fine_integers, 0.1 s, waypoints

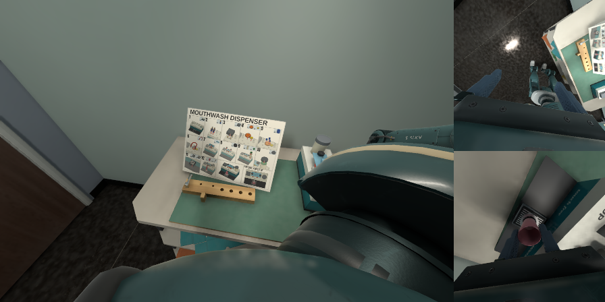R 123 -704 105, 0 0 -100, 5 100 0, 42. L 392 278 620, 0 0 -100, 0 -100 0, 110. Base. Head -35 42. Camera 98 -48 619, 61 -43 -67, -57 -82 0
12325,-70376,10537,833,31387,70,4151,39239,27815,62006,31413,1,17,11000,0,0,0,-6111,7326

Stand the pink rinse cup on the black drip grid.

12325,-70375,10338,837,31387,66,3932,39241,27800,62006,31416,-9,10,11000,-30,-25,-1,-6098,7323
